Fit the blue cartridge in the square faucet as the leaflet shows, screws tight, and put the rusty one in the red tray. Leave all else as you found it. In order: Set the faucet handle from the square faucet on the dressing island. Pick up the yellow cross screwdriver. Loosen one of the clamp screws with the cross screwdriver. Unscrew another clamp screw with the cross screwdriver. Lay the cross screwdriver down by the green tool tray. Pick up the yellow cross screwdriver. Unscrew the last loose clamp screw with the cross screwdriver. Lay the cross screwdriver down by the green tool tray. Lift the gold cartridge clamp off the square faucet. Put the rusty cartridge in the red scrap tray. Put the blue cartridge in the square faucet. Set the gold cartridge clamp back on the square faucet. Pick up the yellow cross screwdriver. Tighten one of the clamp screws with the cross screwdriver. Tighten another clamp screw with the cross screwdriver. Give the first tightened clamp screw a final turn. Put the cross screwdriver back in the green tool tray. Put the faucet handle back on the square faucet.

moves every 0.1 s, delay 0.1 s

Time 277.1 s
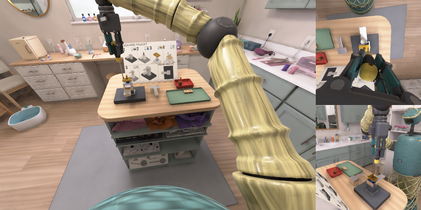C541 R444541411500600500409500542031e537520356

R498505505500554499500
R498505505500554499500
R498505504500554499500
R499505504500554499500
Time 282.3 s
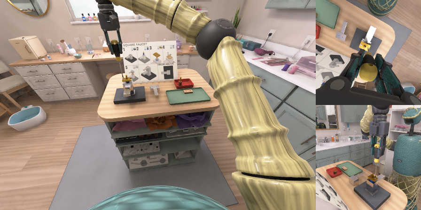C541 R444540410500600500407500464031e537523358

R499507503500515499500
R498505503500528500500
R498505503500541500500
R497505504499550499500
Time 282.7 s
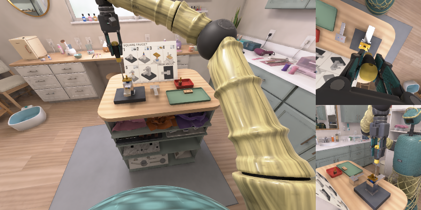C541 R444541411500600500400500491031e538522357

R497505504499554499500
R497505504500554499500
R498505504500554499500
R498505504500554499500
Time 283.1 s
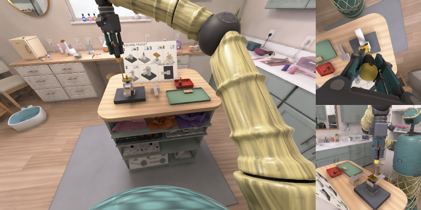C541 R444541411500600500423500564031e537517355

R498505504500554499500
R499505504500554499500
R499505504500554499500
R499505504500554499500
